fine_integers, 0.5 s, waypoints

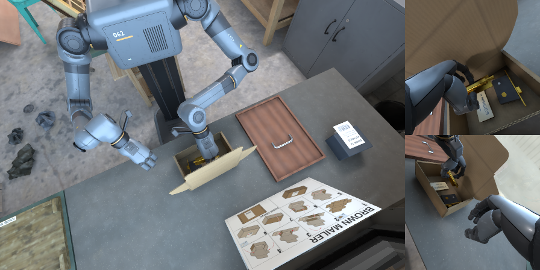R 491 -124 968, 0 -1 -100, 82 57 -1, 23, tips 17 27 123, 25 67 125, 6 67 125, -14 67 121. L 547 101 907, 0 0 -100, -98 -22 0, 9, tips 17 -28 108, 25 -61 109, 6 -45 63, -14 -42 57. Base. Camera 770 68 1690, -38 5 -92, 30 95 -7
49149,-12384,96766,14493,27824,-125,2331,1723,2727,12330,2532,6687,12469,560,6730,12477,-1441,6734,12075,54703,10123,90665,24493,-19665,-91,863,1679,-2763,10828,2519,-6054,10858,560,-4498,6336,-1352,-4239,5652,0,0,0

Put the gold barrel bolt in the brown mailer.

49154,-12330,96825,14493,27826,-119,2386,1729,2693,12337,2509,6710,12473,560,6750,12484,-1458,6727,12078,56111,9265,82865,24476,-19681,-7,0,1817,-3112,10553,2518,-5537,10635,560,-4449,6346,-1327,-4131,5745,-7,1,10
